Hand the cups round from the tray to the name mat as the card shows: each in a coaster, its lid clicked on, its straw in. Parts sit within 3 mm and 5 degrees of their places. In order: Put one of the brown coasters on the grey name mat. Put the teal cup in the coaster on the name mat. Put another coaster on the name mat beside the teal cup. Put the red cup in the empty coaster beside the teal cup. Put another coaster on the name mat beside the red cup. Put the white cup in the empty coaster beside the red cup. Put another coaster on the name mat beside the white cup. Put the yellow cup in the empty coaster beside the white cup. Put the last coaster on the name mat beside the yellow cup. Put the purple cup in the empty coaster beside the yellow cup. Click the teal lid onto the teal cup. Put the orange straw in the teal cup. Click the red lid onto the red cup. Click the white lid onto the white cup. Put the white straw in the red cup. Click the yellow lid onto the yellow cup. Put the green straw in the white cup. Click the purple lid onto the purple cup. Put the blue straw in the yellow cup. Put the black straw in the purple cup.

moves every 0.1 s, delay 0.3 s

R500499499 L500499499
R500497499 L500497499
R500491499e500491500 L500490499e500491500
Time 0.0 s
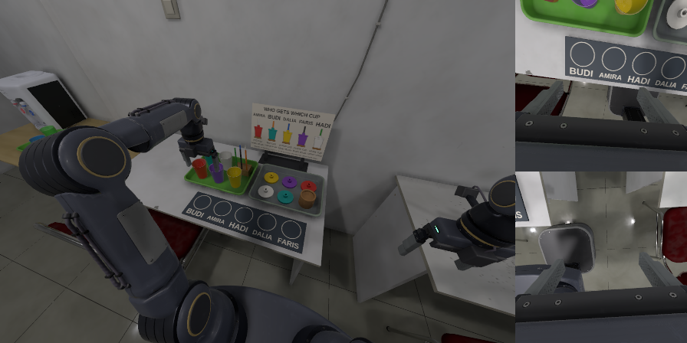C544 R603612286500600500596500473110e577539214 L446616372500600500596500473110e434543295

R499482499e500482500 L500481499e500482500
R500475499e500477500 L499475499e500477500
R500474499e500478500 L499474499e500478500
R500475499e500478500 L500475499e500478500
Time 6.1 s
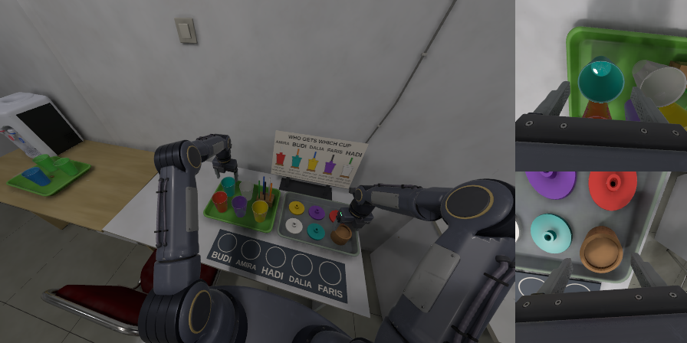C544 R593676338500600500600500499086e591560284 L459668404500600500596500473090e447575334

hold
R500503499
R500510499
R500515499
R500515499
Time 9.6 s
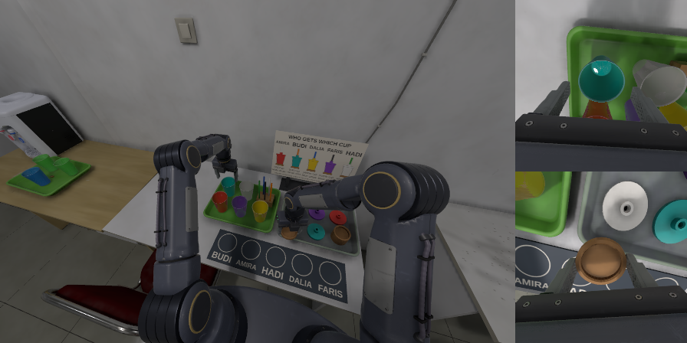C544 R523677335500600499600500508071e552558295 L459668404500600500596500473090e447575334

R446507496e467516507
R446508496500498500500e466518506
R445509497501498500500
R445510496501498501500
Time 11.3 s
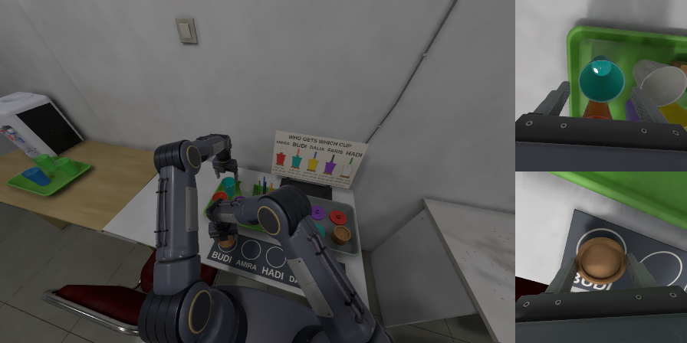C544 R465690332500600500599500516071e513579298 L459668404500600500596500473090e447575334

R500510499 L501520499
R501506499 L501516499
R501503499 L501509499
L500503499
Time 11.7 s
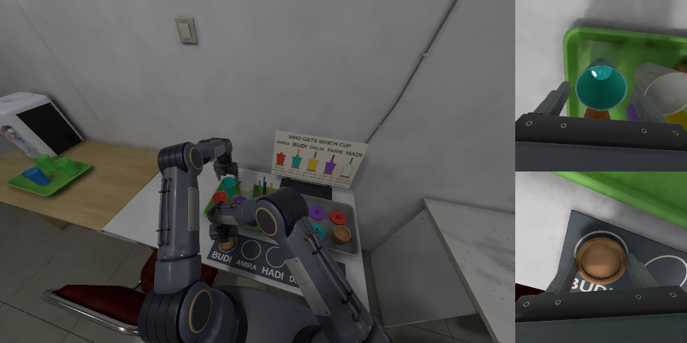C544 R465695332500600500599500516071e511582299 L459675404500600499596500473090e448579336

hold
hold
R500499499500500500513 L501498499500500500480
hold
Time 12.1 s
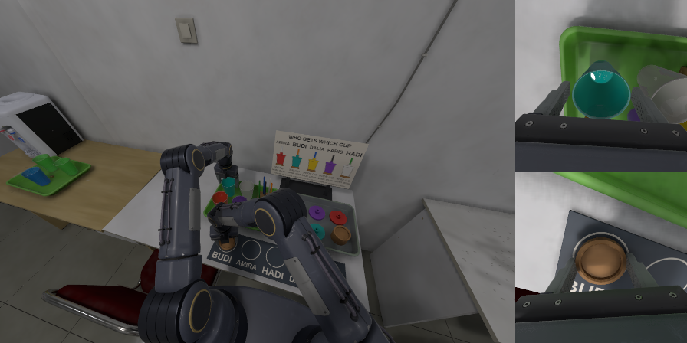C544 R465696332500600500599500516071e511583299 L459678404500600500596500473090e448580337

hold
hold
hold
hold
R501498499 L501497499500500500494
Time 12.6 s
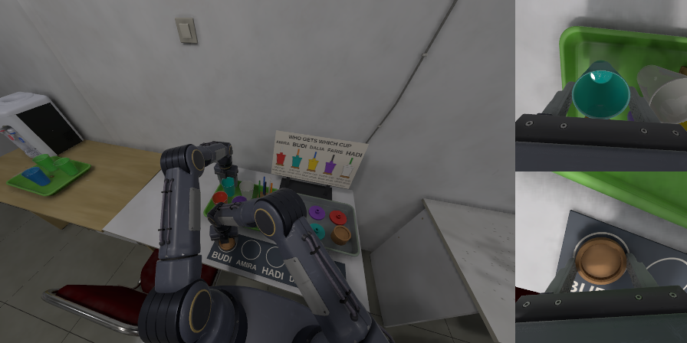C544 R465696332500600500599500516084e511583299 L460678404500600499596500473075e448580337

R502488499 L501487499
R505477499500499500500 L501474499
R518469500 L501458498
R533470500500499500503 L501450495
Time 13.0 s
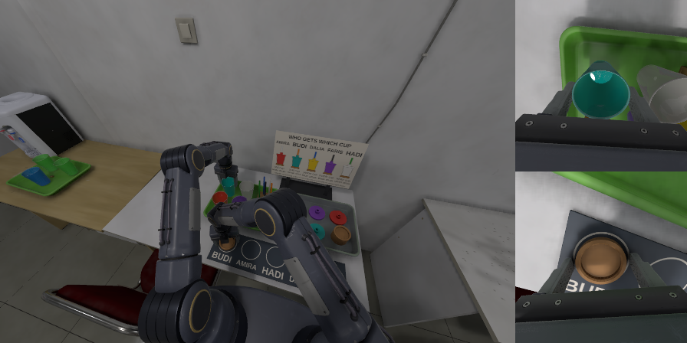C544 R465695332500600500599500516084e512582298 L460676404500600499596500473075e448579336

R546475502 L501446487
R552481501500499500500 L502449476
R554487501 L503461462
R554490501500499500500 L504474452500500500500
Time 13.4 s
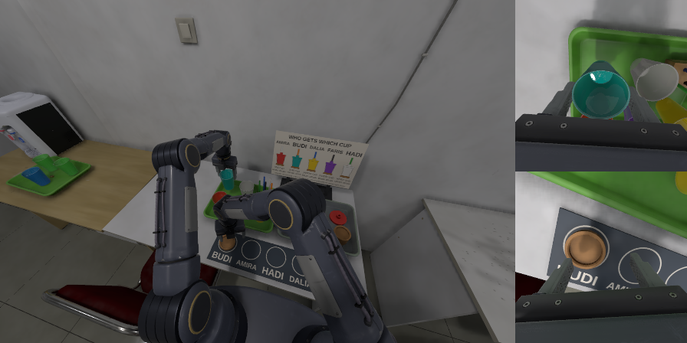C544 R477683333500600500598500517084e522570297 L460657402500600500596500473075e447569330

R555493502 L504487445
R555494502500499499500 L505496444
R556496502500499499500 L505504442
R556496501500499500500 L505509442
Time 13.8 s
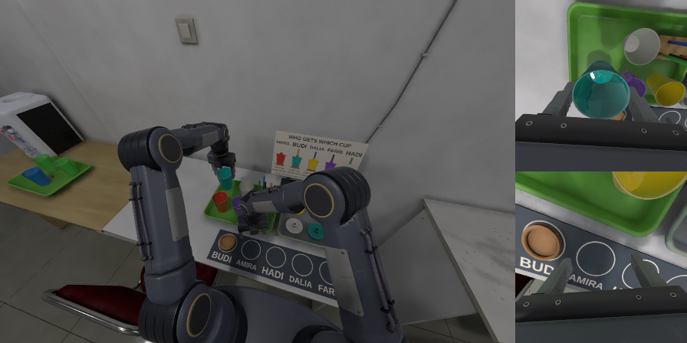C544 R499678334499600500598501519087e538562297 L461645384500600500596500473075e443553315

R555497501500499500500e540495497 L504514445
R556498502500499500500 L504518446
R557499502 L505523447
R557499502500499500500 L505526449
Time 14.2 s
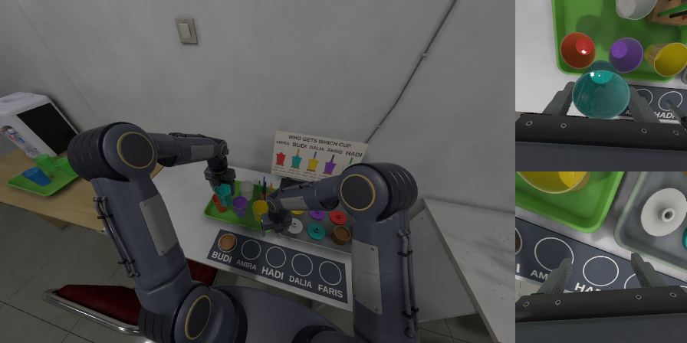C544 R525677335500600500598500521087e554558295 L463650358500600500596500473075e440545301

R556500502 L504530454
R555501502500499499500 L503532461
R556501502500499499500 L502531472
R555501502 L501524485
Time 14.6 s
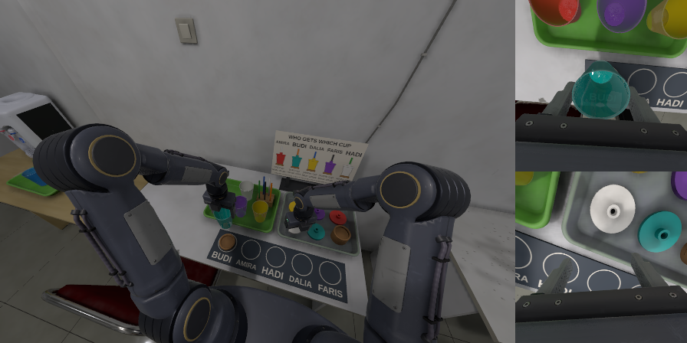C544 R549677337499600500598501522087e569557292 L465662338500600500596500473075e439542296

R556501502500499500500 L501513493
R554501502
R553501501500499500500 L500499499
R550502501
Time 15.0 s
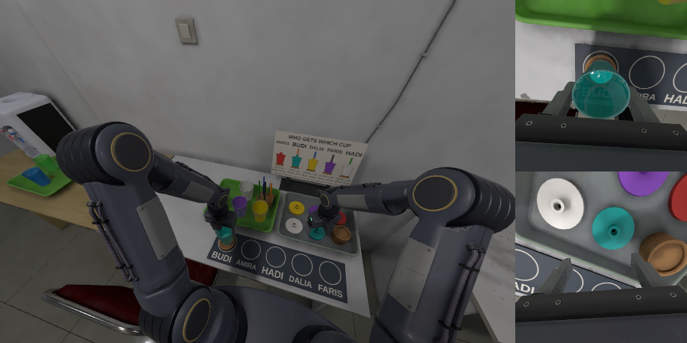C544 R572678338500600500597501523087e582559289 L465671333500600500596500473075e442544301

R540502501500499499500
R528501501
R515500500 L499500499
hold
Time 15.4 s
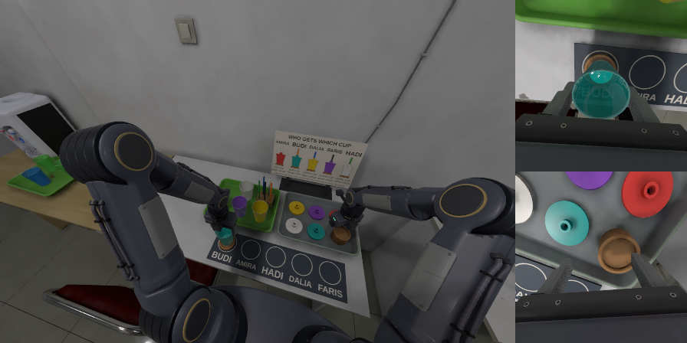C544 R589679338500600500597501525087e592562286 L465671333500600500596500473075e441544301

hold
hold
hold
R499507499 L500504499
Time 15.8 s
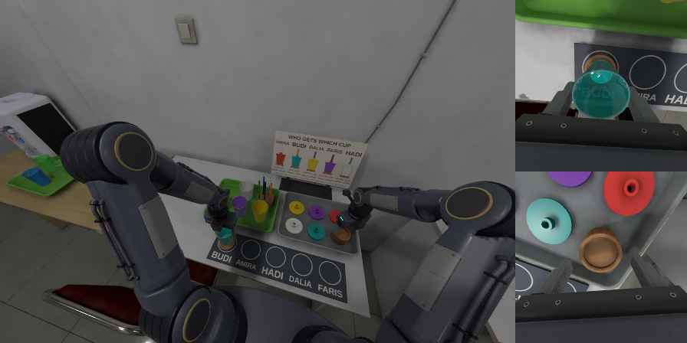C544 R593679339500600499597500525087e594563285 L465671333500600500596500473075e442544301

R499514499 L499509498
R499516500 L499511498
R500513500 L499510499
R500510499 L499507499
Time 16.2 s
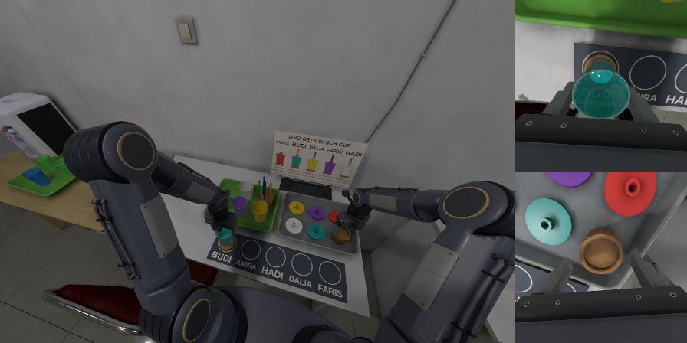C544 R593682339500600499597500525087e594564287 L465673333500600500596500473075e442545303

R500507499 L499504499
R499504499 L500501499
hold
hold
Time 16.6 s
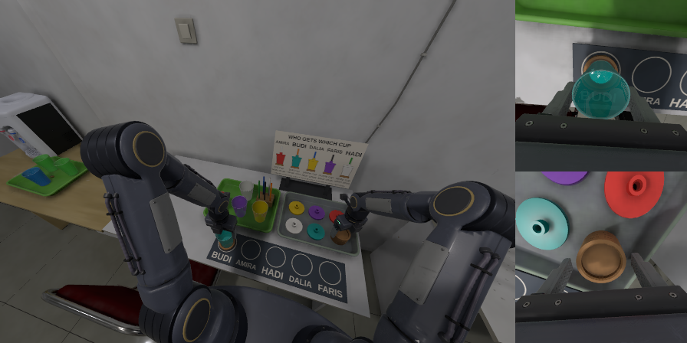C544 R593687339500600499597500525087e594567289 L464676332500600500596500473075e444546306

R500499499500500500478 L500500500500500500513
hold
hold
hold
hold
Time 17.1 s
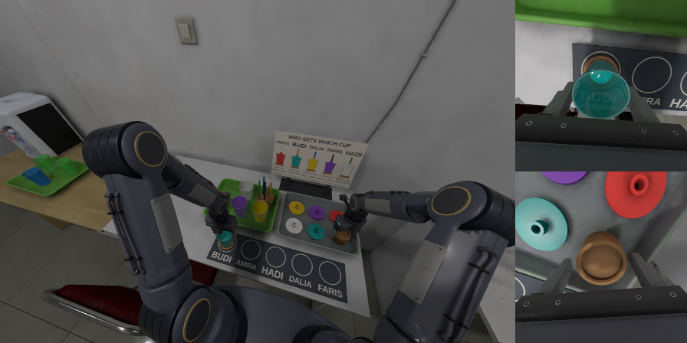C544 R593687339500600499597500525086e594567290 L465676333500600499596500473075e444547306

hold
R500497499 L500497499
R500488499 L500488499
R497479499501499500500 L499477499500500500503
R486477498501497500500 L499468501500500500503
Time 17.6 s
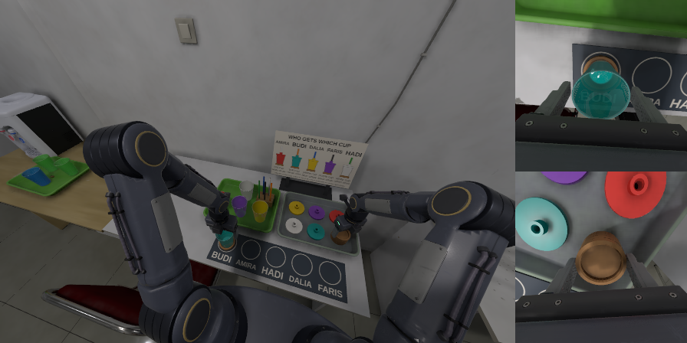C544 R593687339500600499597500525070e594567289 L464676333500600500596500473088e444546306

R473482496500496500500 L498466507500501500503
R460490494499494500500 L493473522
R451496493500493500500 L489481538500502500500
R446501492500492500500 L486491547500503500500
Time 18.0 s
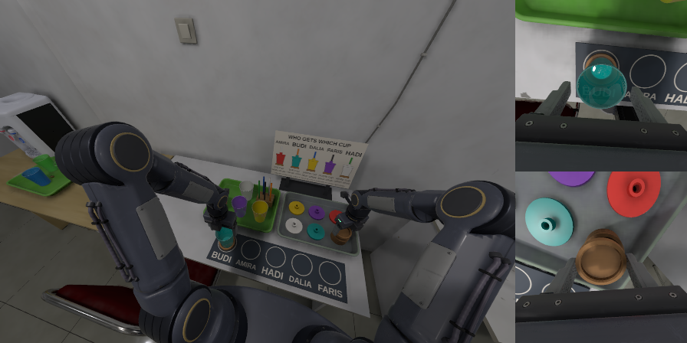C544 R587679338500600500596500528070e591562286 L464664334500600500596500473091e439542296

R445502492500492501500 L485498551500503500500
R446504492500492501500 L485503551500502500500
R446505492500492500500 L486506551501502500500
R445506491500492500500 L486510550501503500500
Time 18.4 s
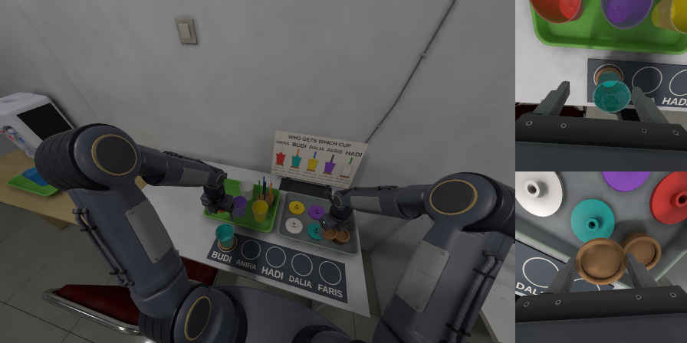C544 R569678335501600500593500537070e581558289 L460659350500600499595500470091e438545301

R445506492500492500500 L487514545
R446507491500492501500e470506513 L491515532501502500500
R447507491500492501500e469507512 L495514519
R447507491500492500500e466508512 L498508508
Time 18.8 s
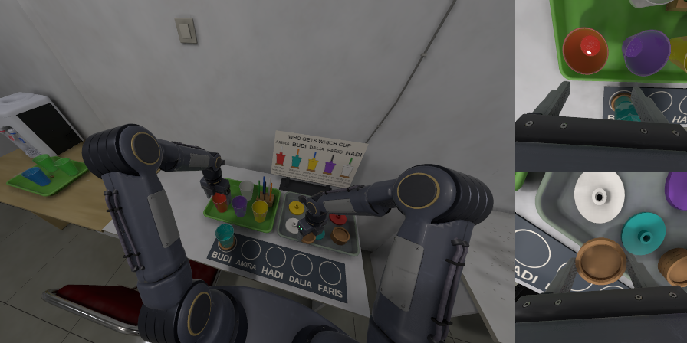C544 R543681332500600500587500549070e568559294 L453664373500600499594499466091e439554315

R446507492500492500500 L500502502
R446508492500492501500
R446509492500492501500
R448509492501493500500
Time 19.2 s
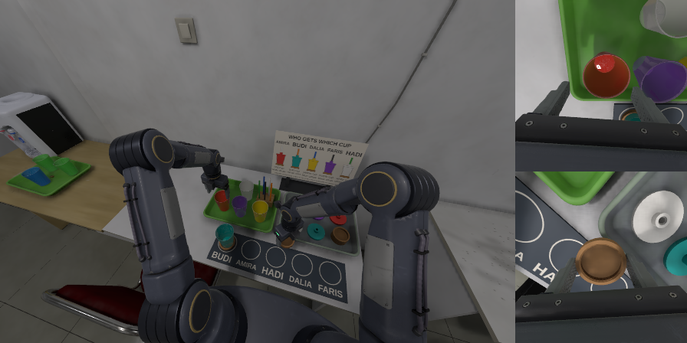C544 R524684329501600499582500558070e554562298 L452668378500600500594499465091e439558320

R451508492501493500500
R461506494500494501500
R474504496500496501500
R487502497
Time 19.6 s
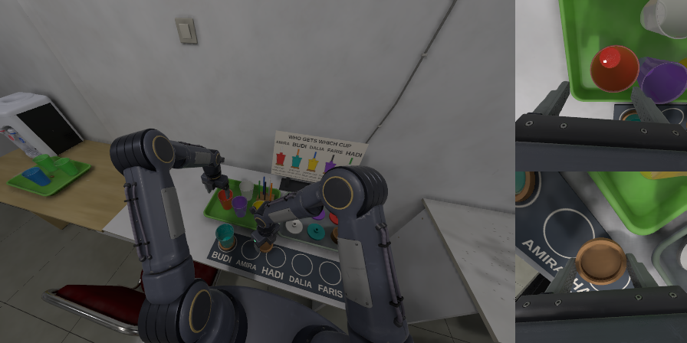C544 R499689325501600500574500567070e538567301 L452668379500600500594500465091e439558320

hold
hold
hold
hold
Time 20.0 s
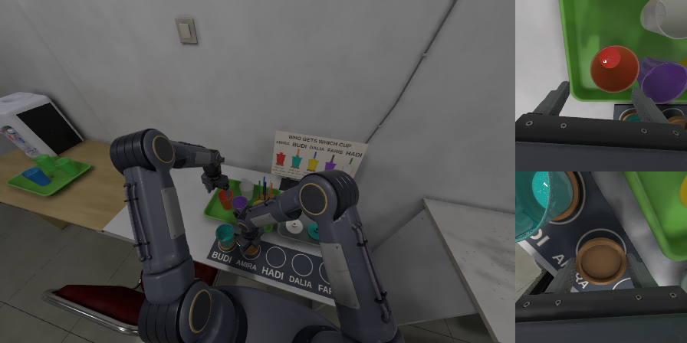C544 R491690325500600500572500570070e533569301 L452668379500600500594500465091e439558320

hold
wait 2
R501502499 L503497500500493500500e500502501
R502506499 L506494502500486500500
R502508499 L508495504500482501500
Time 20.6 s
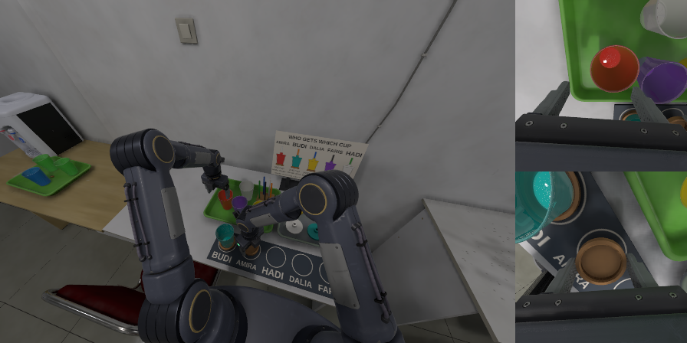C544 R491690325500600500572500570070e533569301 L452668379500600500594500466091e439558320

R501507499 L509498504500482501500
R501505499 L509501504500482500500
R501504499 L509501504500482500500
R501504499 L509501504500482500500
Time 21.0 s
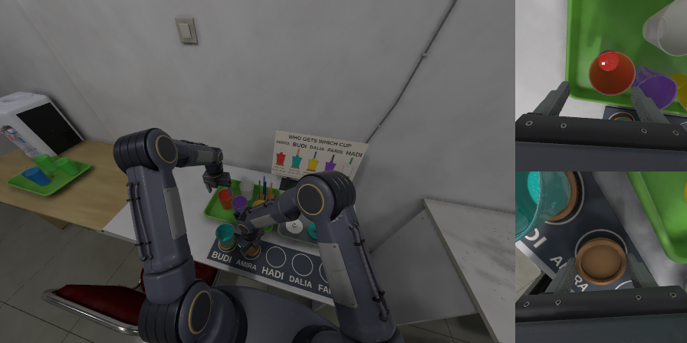C544 R492693325500600500572500570070e532571302 L455667380500600500600500490091e442558320

R500504499 L508503504500484500500
R500503499 L505509502500490500500
R500503500 L502514500
L501518499
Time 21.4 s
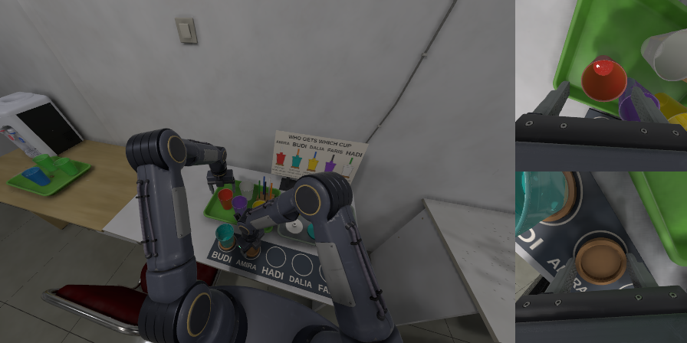C544 R492695324500600500572500570070e532572303 L458668382500600499599500513091e446560322

R501501499 L501520499
L501515499
L500509499
hold
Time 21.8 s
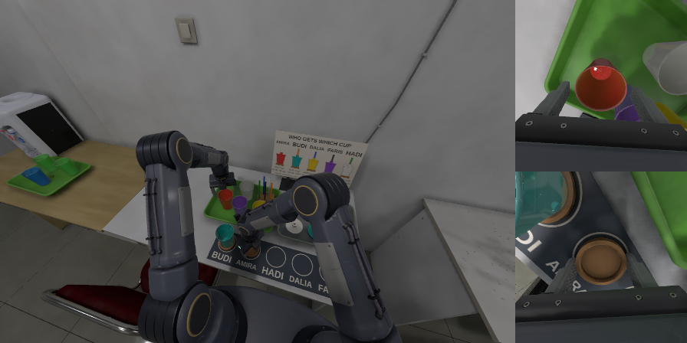C544 R492696325500600500572500570070e531573303 L459675383500600499599500516091e447563326

hold
hold
R500500499500500500513 L501499498500500500479
hold
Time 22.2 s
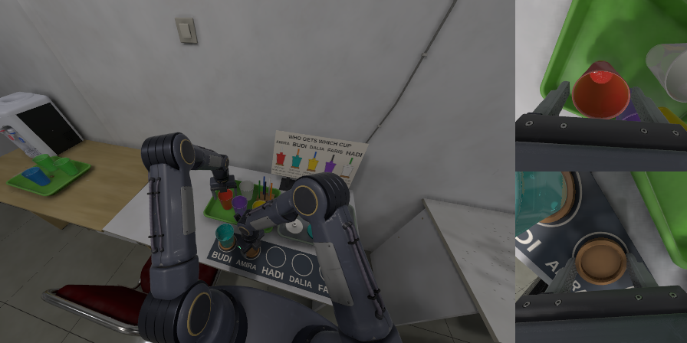C544 R492696325500600500572500570070e531573303 L458678383500600499599500516091e447565327

L501499499
hold
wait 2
R501493499 L500493499
R502483499 L500481499501500500494
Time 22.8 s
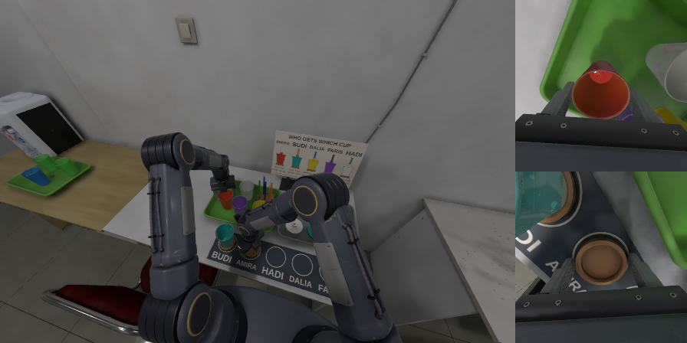C544 R492696325500600500572500570083e531573303 L459678383500600499599500516075e447565327

R510473500500502500500 L501466499
R524468502500505500503 L501453499
R537471504500507500500 L502446497500502500500
R547479505500508500500 L504445494499505500500
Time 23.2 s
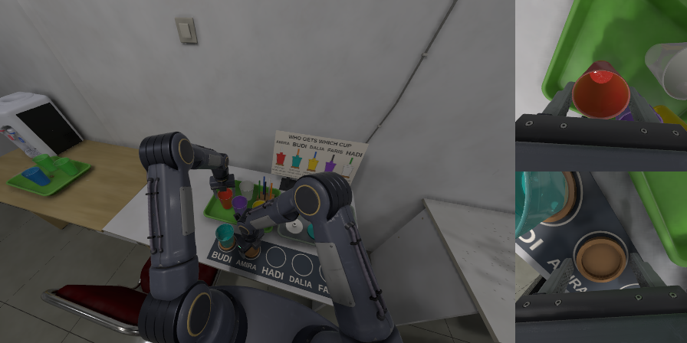C544 R493690325500600500572500569083e534569301 L459671383500600500599500516075e447561324

R552486506500508500500 L509449485499507500500
R553491506500507500500 L516461471500509500500
R554493506500507499500 L523476460500510500500
R554495506500508499500 L527492453500510500500
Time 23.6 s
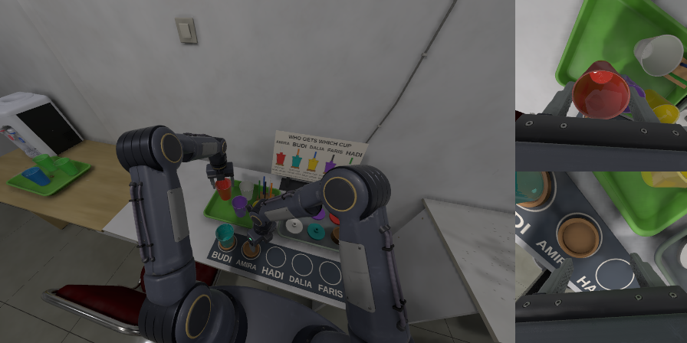C544 R508681327500600500578500562086e549560297 L459651381500600500599500512075e445551313

R553498506500508500500 L528506452499510500500
R555499506500508500500 L528514452499510500500
R555500506500507500500 L527518454500510500500
R553500507500507500500 L526522455500510500500
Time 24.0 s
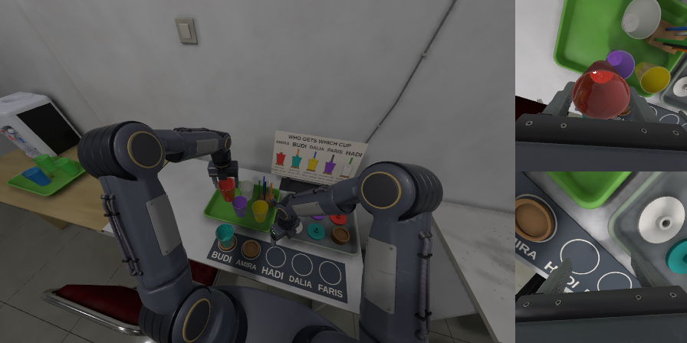C544 R531679330500600500585500553086e563557294 L469644365500600500600500498075e444544301

R552501507500508500500 L525525456500510500500
R553502506500508499500 L524527457500510500500
R555503506500508499500 L524530458500510500500
R553503506500507500500 L522531461499509500500
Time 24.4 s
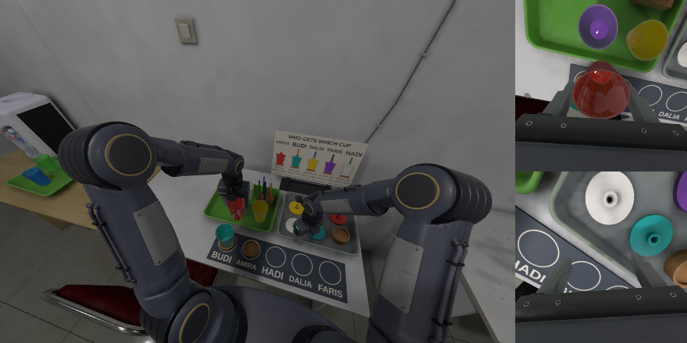C544 R556679334499600500591501542086e576558291 L481653344500600500598500481075e446542298

R553504507500507500500 L518529468499508499500
R550504506501507500500 L511523479500506499500
R543503505501506499500 L506516487500504500500
R532502504500505499500 L502507494
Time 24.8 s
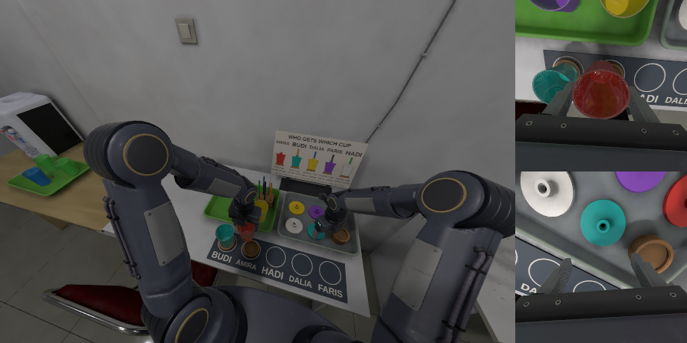C544 R576680336499600499594501533086e587561288 L489665329499600500595501469075e454543302

R519502502
R508501500500501500500
hold
hold
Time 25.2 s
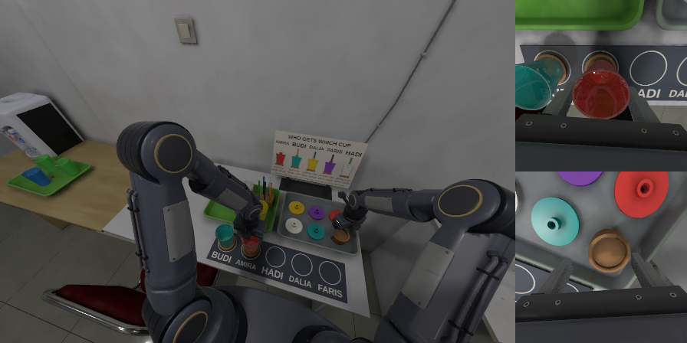C544 R592682339500600500597500525086e593564287 L492671325499600500594500465075e458544304

hold
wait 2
R499499500 L499500500
R498499500
hold
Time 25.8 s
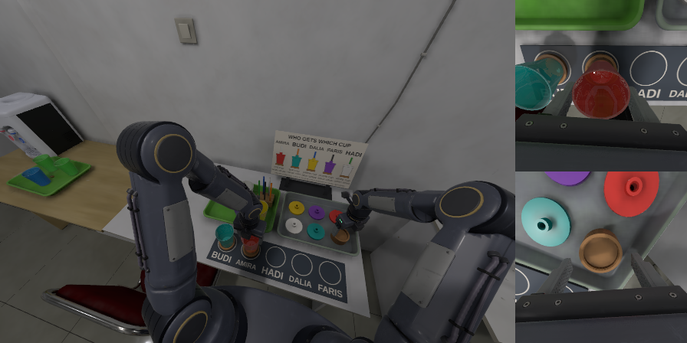C544 R593682339500600500597500525086e594564287 L492671325500600500594500465075e458544304

hold
hold
R500506499 L499505498
R500513499e505510506 L498509497
R500516499 L498511498
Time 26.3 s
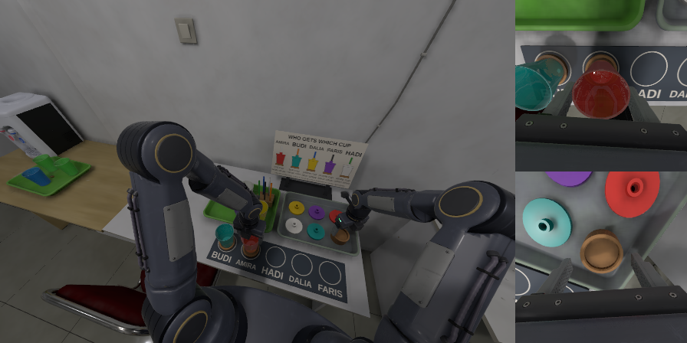C544 R593682339500600500597500525086e594564287 L492671325500600500594500465075e458544304

R499513499 L499510499
R499510499 L499508499
R500507499 L500504499
L500501499
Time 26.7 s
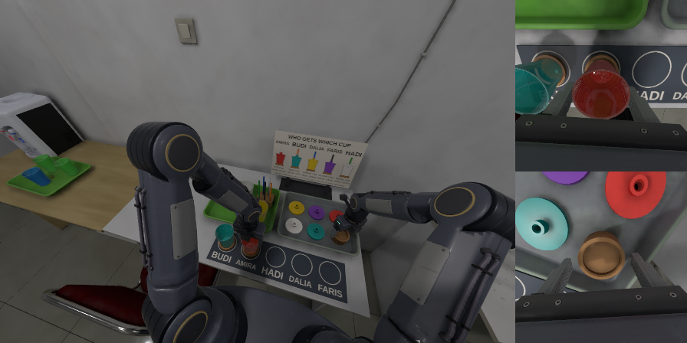C544 R593688339500600500597500525086e595568290 L491675325500600500594500465075e461546307

hold
R499499499500500500478 L500500499500500499513
hold
hold
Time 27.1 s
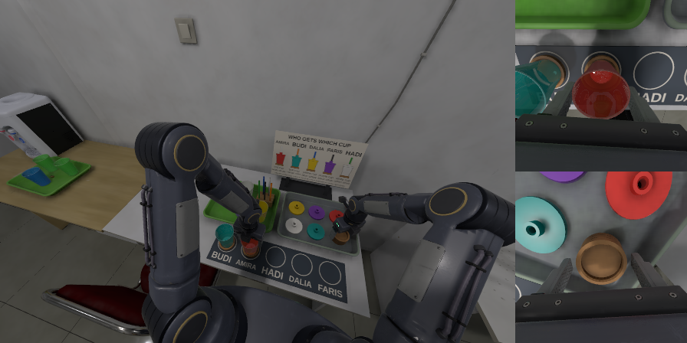C544 R593690339500600500597500525086e595569291 L491676325499600500594500465075e462547308

hold
hold
hold
R500498500 L499498499
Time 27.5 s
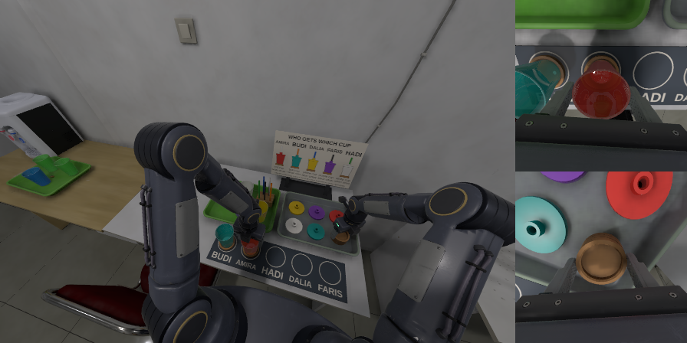C544 R593690339500600500597500525071e595569290 L491676325500600500594500465088e462547308

R498489499500499500500 L499487499
R494479498500498500500 L499475500
R481474494500495500500 L498468503500499500503
R468475490500492500500 L495467510500497500500
R457482487500491500500 L489474526500495500500
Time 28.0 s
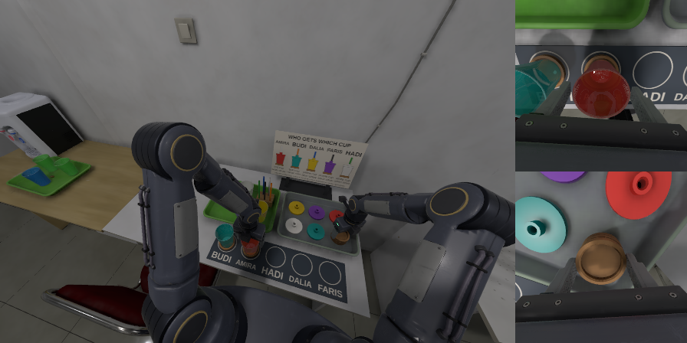C544 R592686338500600500596500526070e594567288 L491671325500600500594500465088e458544304

R452491486500491500500 L483483540500493500500
R449499486500491500500 L481491550500492500503
R449502485500490500500 L481496554500491500500
R449505484500490500500 L481499555500491500500
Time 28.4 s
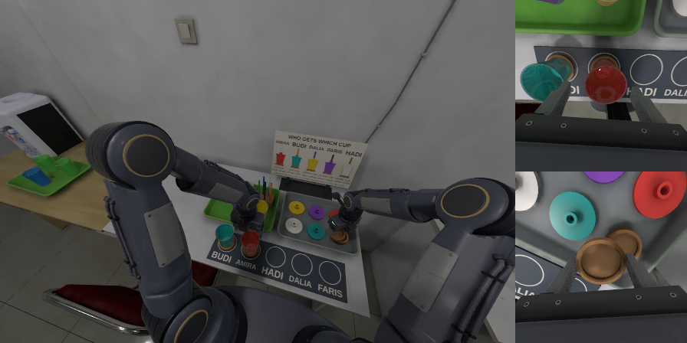C544 R579679335500600500593500536070e587559286 L488661333500600500595500470091e450542300

R451507485500491500500 L483501554501491501500
R451508485500491500500 L485503555501491501500
R451509485500491501500 L487504555501491500500
R450510485500490501500 L491506556501491500500
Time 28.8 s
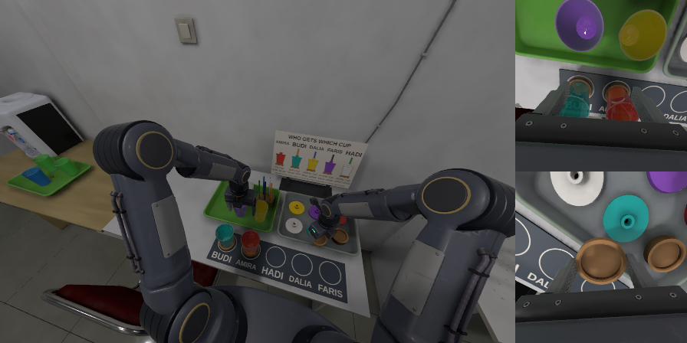C544 R557680328500600500587500549070e576557289 L480659355500600499598499482091e449548309

R452511485500491500500 L496508555501491500500
R453512485500491500500 L505511553500491500500
R456512486500491500500 L513513548501492500500
R465509489500493501500 L520512532501494500500
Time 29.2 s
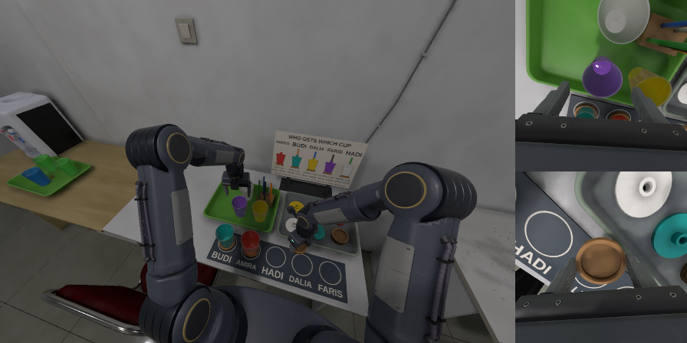C544 R537684323500600500580500561070e562558294 L476662379500600499600500495091e453558322

R477506492500495501500 L521509515501495500500
R488502495 L515504505
hold
hold
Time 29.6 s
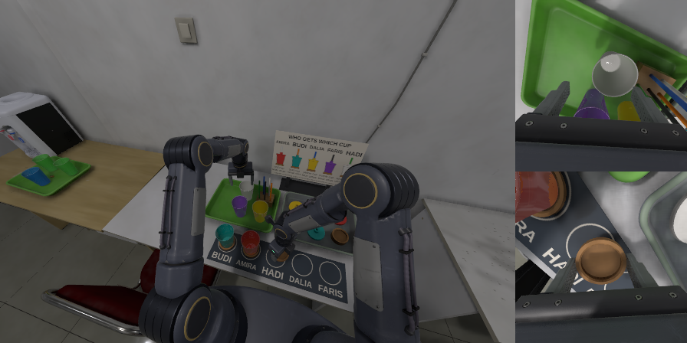C544 R521689317500600500573500569070e549561297 L481667395500600499600500506091e460570331

R500500500
hold
hold
R501499499 L501499499
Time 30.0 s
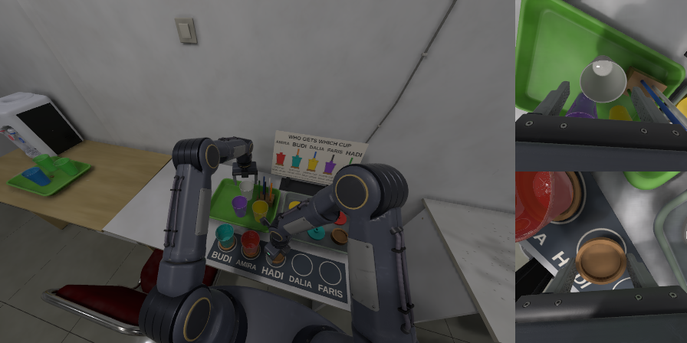C544 R518690317500600500571500570070e548561297 L484668397500600500600500508091e461571332

hold
R501500499
R501500499
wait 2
R500506499 L502506500
R501513499 L503513501
R501514499 L502519501
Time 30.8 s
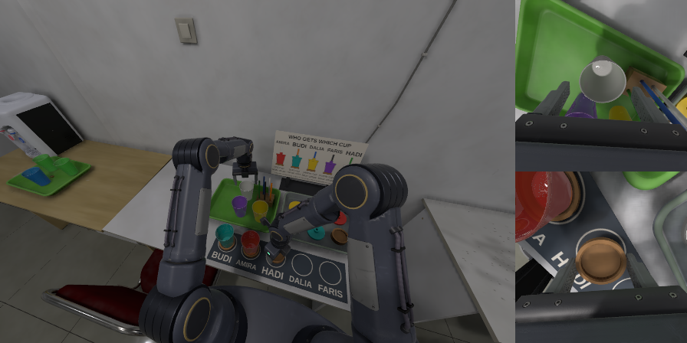C544 R519690317500600500571500570070e548561298 L484668397500600500600500507091e461571332

R500511499 L500519500
R500506499 L500514499
R500503499 L500509499
R501501499
